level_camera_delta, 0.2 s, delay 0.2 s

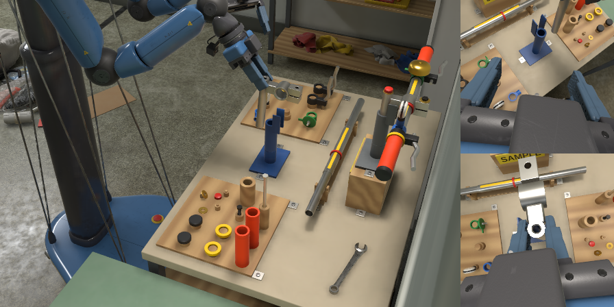R 75 813 1259, 56 79 -26, -39 -3 -92, 23. L 41 784 1457, 28 67 -69, -92 -1 -38, 94. Base. Camera 1088, -1 64 77, 100 1 0

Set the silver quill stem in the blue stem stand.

R522496525500500492477 L500500500 B500500500
